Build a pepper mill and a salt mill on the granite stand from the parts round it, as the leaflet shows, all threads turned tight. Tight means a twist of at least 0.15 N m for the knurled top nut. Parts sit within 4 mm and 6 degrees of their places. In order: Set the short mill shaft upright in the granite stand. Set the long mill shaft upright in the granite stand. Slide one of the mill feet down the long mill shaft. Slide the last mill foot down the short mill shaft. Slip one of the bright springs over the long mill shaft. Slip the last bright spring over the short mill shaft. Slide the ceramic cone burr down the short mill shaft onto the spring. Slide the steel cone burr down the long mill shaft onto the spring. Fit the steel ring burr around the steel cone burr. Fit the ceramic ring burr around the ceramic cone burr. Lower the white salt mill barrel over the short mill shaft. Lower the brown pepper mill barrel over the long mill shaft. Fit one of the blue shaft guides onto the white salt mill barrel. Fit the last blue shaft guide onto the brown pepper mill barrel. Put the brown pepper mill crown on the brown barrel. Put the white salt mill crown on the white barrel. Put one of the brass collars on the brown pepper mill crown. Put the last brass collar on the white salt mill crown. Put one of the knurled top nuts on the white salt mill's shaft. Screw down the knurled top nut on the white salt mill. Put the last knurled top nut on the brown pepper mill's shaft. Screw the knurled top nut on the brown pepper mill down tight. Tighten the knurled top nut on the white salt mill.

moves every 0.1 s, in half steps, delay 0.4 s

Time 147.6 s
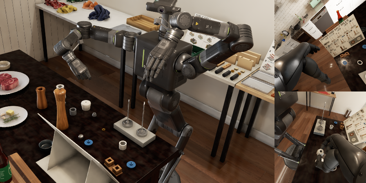C533 R445719620533590527563500423009t518530606i518563608m507545563r490543556l478542551e424677699 L525646513500600500568500573096t515512623i521394624m504394625r487393622l472396602e616619549

R584492418497484499500t500504498i501493497e489494389
R582492419497486499500t500503498r500501499e498492384
R582494419497486499500t500504498e506488384
R584498418500484500500t500505497i501492496
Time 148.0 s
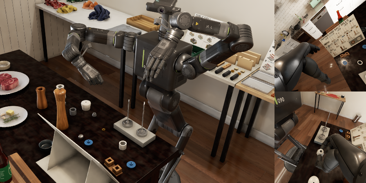C533 R459717606529590532573501431009t517530606i518563608m507545563r490543557l479542552e420675684 L525646513500600500568500573096t515512623i521394624m504394625r487393622l472396602e616619549

R584498418498482501500
R582498420498482501500
R577498424498484501500i502491496e540496391
R567498437499484498500e543494405
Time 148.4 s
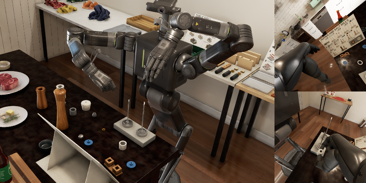C533 R476716589526590534580500440009t517530607i518563608m507545563r490543556l478542551e419673661 L525646513500600500568500573096t515512623i521394624m504394625r487393622l472396602e616619549

R551500453499486498500
R533502472
R516508486498498501500t500504498i501493497
Rt500502499i500495498
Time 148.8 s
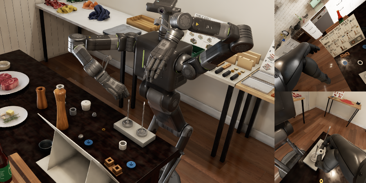C533 R494716571520590538588500452009t517530606i518563608m507545563r490543556l478542551e427673631 L526647512500600500568500573096t515512623i521394624m504394625r487393622l472396602e616620549

R501502502t500501499m500500501r500499501l500500501
Rm500500502r500499502
Rl501499502
Rm500500502
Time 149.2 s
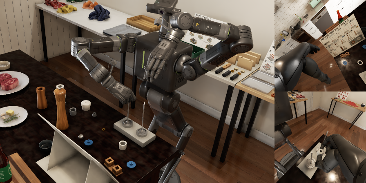C533 R498718566519590538589500455009t517530607i518563609m507545563r490543556l478542551e431673625 L525646512500600500568500573096t515512623i521394624m504394625r487393622l472396602e616619549

hold
hold
R496498508
hold
